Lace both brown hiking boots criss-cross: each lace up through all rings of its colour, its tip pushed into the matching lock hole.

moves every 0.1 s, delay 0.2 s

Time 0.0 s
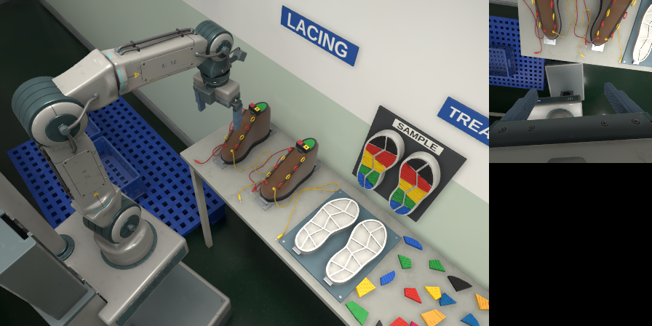C553 R486674413500600500581500441110e419611354

hold
R500502500
R500507500e500507500
R500514500e500515500
R500520500e500521500
R500525500e500522500
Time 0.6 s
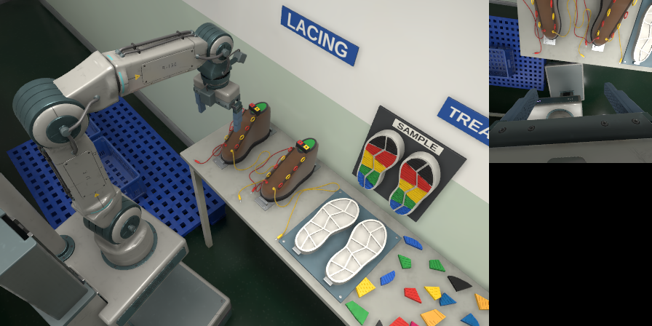C553 R486677413500600500581500441110e419614354

R500526500e500522500
R500525500e500521500
R500521500e500521500
R500520500e500521500
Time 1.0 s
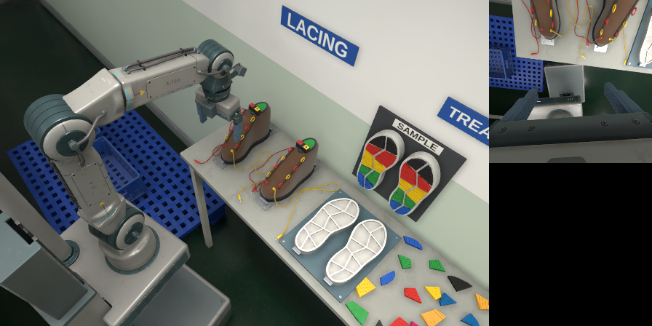C553 R486688413500600500581500441110e419623355

R500520500e500521500
R500520500e500521500
R500520500e500521500
R500521500e500521500
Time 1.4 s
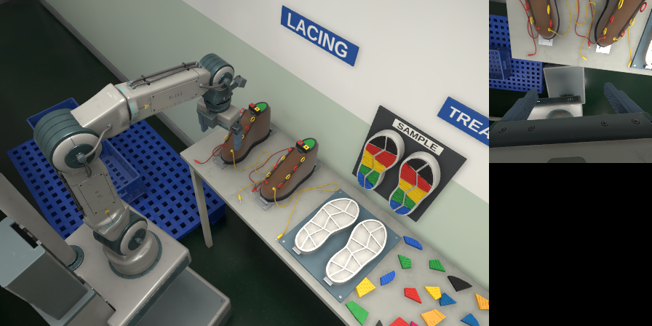C553 R486697413500600500581500441110e419632355

R500521500e500521500
R500519500e500521500
R500514500e500521500
R500508500e500514500
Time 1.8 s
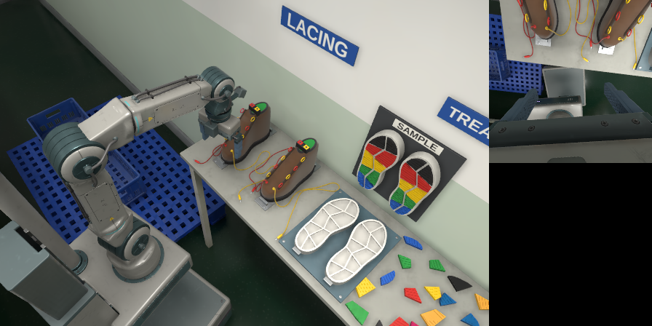C553 R486706413500600500581500441110e419641355

hold
hold
hold
hold
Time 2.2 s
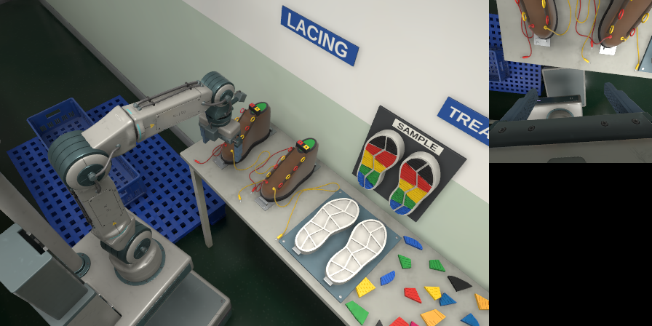C553 R486708413500600500581500441110e419645355

R495508506500510500460
R489517513500521500460
R483524519500529500460
R481528523500533500460
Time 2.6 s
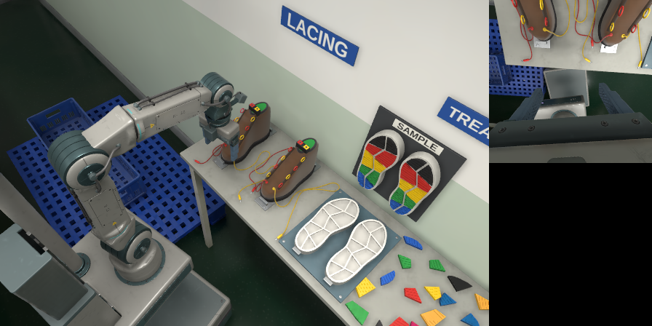C553 R483711416500600500571500430070e419645355

R480529524500536500464
R480530524500537500500
R480529524501537500500
R480529524501536500500
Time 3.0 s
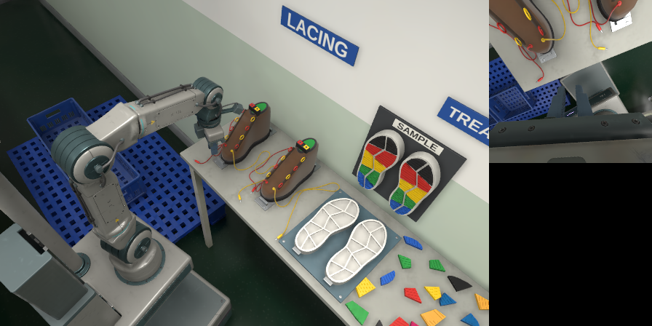C553 R475723426500600499527499404016e420645359

R480529524500536500500
R480530523500537500500
R481531523501536500500
R483531520501533500500
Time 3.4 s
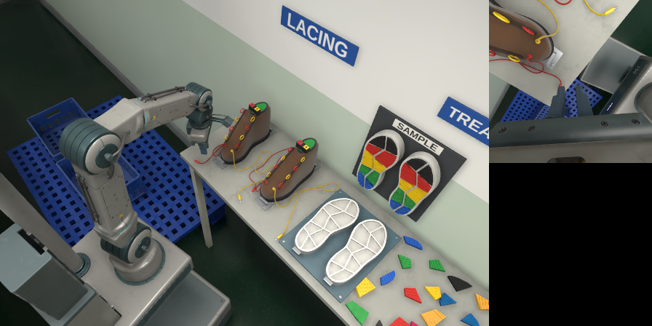C553 R467736437500600499474499403016e422645366

R489529514500521500500
R495525506500508500500
R498515502
hold
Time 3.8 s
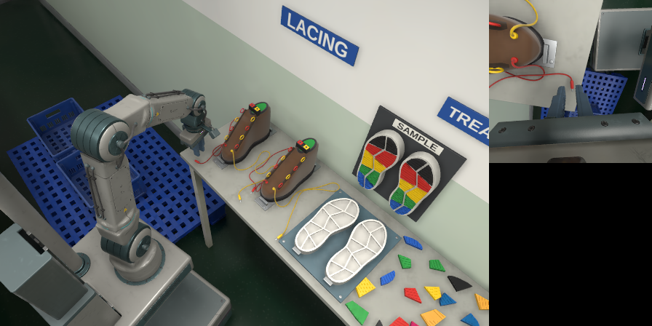C553 R462749443500600499445499416016e425647374

hold
hold
R496509502
R491519504
R488523506
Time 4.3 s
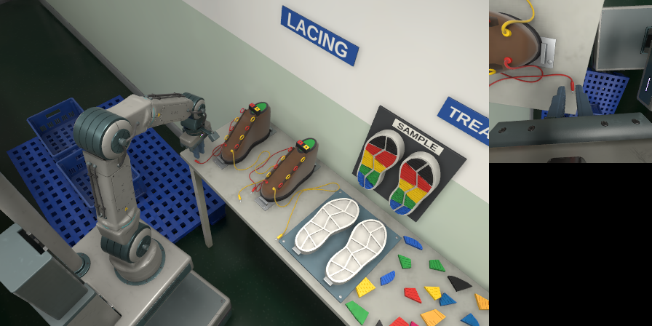C553 R461750443500600500445500416016e425647375

R489520505
R493513503
hold
hold
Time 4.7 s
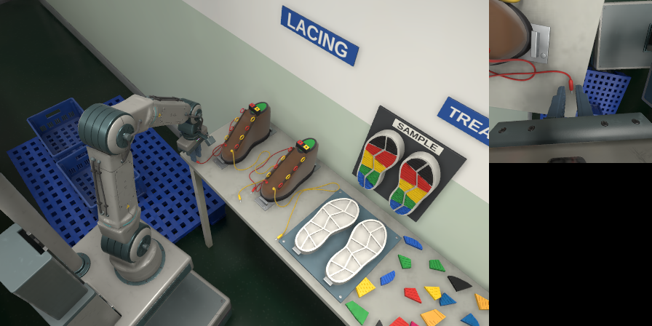C553 R457759445500600500445500416016e426648380

hold
R501501500
R502503499
R502505498
R502505498
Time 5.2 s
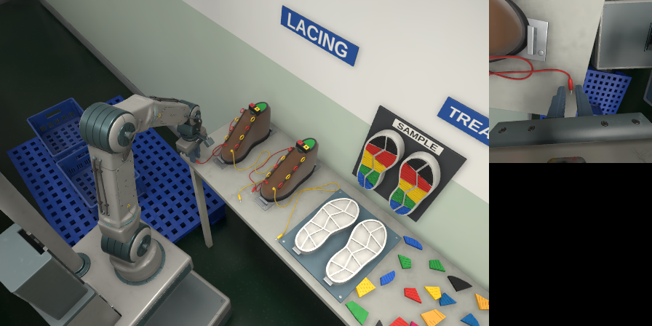C553 R457760445500600500445500416016e426648380

R502505498
R502505498
R502505498
R502505498
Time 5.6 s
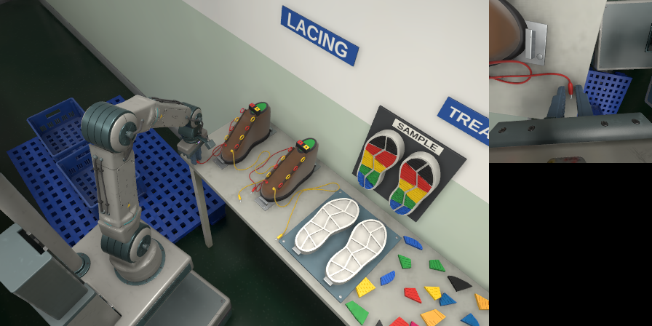C553 R458762444500600500445500416016e427649381

R502505498
R500500500
hold
hold
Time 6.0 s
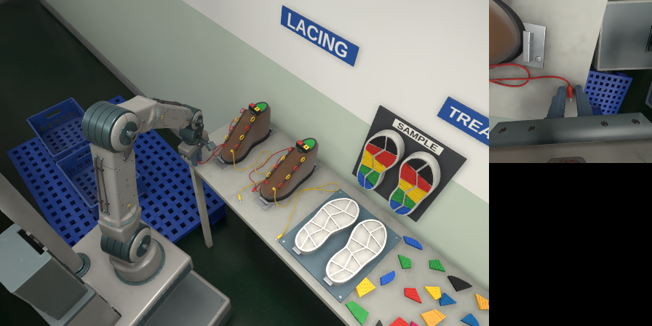C553 R458763444500600500445500416016e427649381

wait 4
R500499500
hold
hold
hold
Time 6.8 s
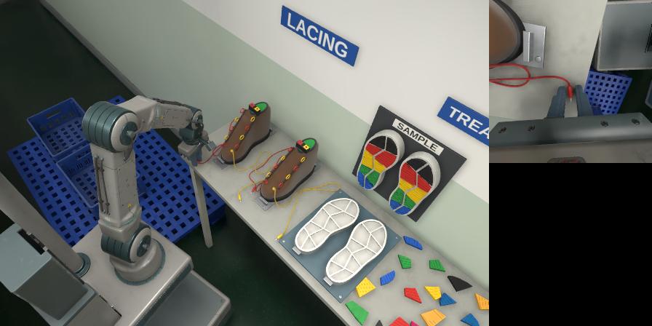C553 R458763444500600500445500416016e427649381

R501500500500500500484
hold
R500500500
hold
hold
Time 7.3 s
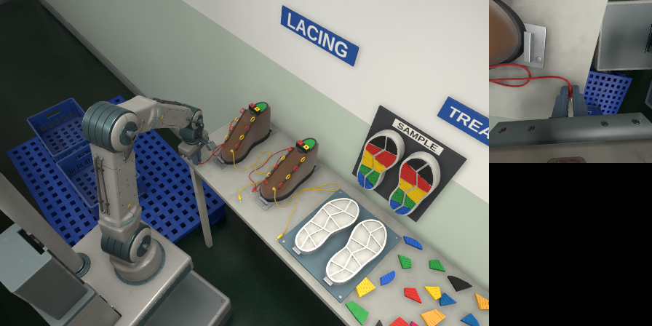C553 R458763444500600500445500416006e427649381

hold
R500496500500486500500
R501492501500472500500
R502490502500466500500
R503492503500465500500
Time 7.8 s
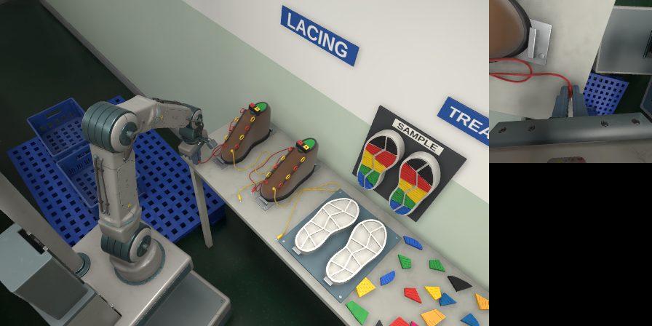C553 R458761444500600500463500407006e427648380

R504494505500464500500
R505496507500462500500
R506498509500461500500
R506501509500462500500
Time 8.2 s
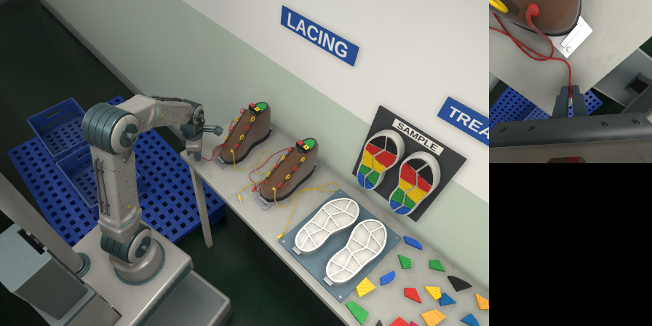C553 R460758446500600500516500401006e428648380

R504503508500465500500
R502505505500471500500
R496508498500483500500
R491509492
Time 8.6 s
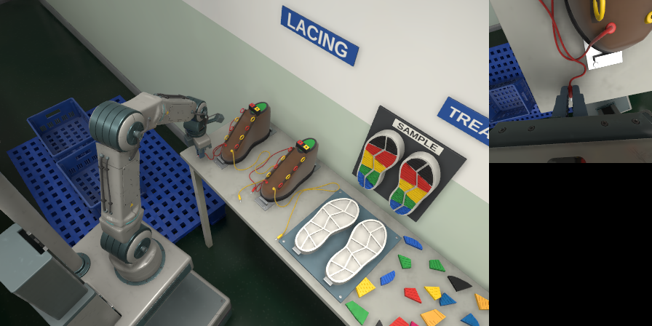C553 R461759450500600500562500421006e431650383

R492506493
R497502498500500500510
R500501500500500500509
hold
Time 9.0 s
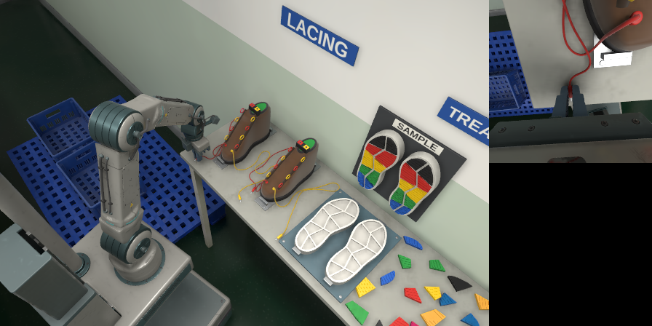C553 R459762447500600500566500425006e430649382

hold
R501499500
R505499505
R510499509
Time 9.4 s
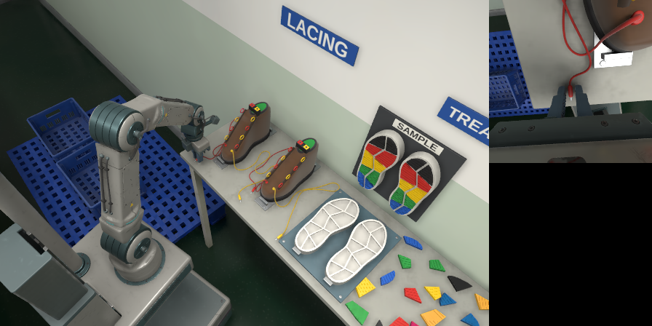C553 R459762448500600500566500425015e430649382

R508501507
R503503502
hold
hold
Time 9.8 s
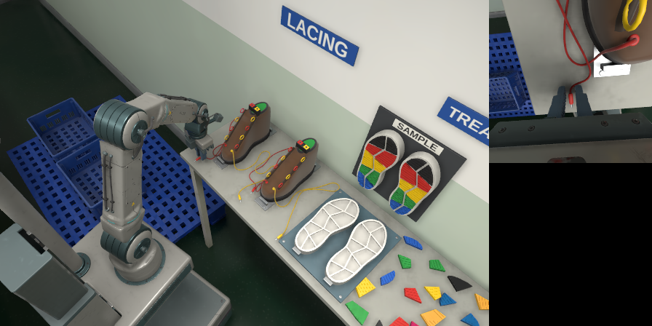C553 R462762450500600500566500425015e432650385

hold
R500501500500500500485
hold
hold
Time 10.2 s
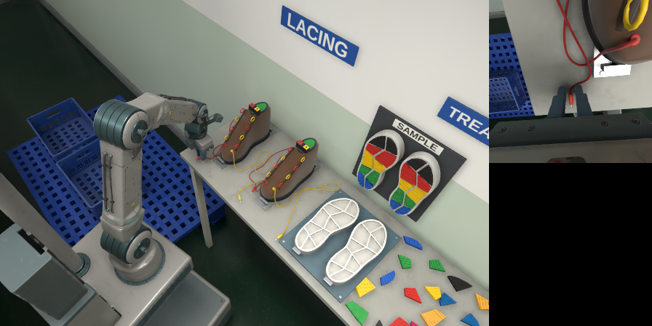C553 R462762450500600500566500425010e432650385

R499502500
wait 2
R499487500499503499500
R499471500498506498500
R500453498496510498500
